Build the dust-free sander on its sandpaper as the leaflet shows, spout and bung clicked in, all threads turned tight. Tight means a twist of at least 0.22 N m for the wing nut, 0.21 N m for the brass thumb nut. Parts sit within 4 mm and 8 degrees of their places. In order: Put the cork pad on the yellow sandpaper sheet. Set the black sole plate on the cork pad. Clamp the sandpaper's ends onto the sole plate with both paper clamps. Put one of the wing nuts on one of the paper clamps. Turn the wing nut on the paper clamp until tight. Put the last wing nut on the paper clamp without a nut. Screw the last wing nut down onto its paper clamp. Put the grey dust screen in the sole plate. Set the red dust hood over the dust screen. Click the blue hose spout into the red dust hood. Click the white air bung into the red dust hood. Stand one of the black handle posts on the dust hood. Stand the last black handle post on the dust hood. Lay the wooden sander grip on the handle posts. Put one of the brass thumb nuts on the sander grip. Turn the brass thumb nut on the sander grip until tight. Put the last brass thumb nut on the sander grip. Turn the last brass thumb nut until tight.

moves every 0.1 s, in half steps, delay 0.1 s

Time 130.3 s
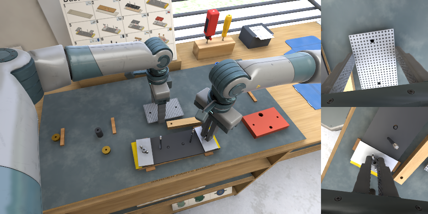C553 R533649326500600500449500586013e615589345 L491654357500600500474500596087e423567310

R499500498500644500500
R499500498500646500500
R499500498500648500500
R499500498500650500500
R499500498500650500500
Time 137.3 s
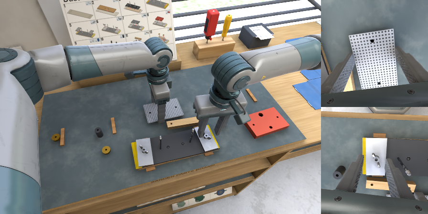C553 R533645327500600499402500481046e615578349 L491654357500600500474500596087e423567310

R499524498500496500500
R501516498
hold
hold
hold
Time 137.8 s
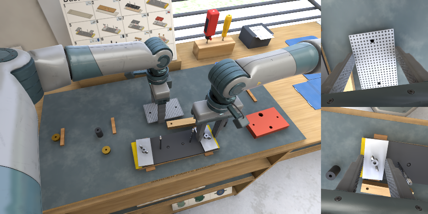C553 R533649326500600499403500475046e614580348 L491654357500600500474500596087e423567310

R501498498500500500460
hold
hold
hold
R499498498500508500500
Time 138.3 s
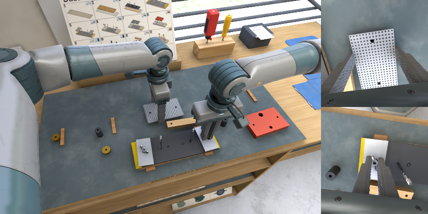C553 R533649326500600499403500475013e614580348 L491654357500600500474500596087e423567310

R499498498500548500500
R499498498500594500500
R499498498500626500500
R501498498500640500500
R501498498500642500500e501532488
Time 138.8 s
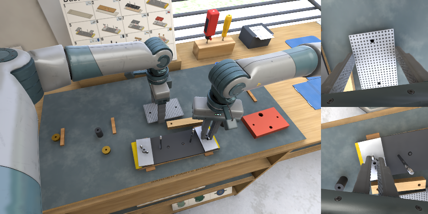C553 R533649326500600499402500518013e615584347 L491654357500600500474500596087e423567310

R501500498500644500500
R501500498500644500500
R499500498500644500500
R501500498500644500500
R501500498500644500500
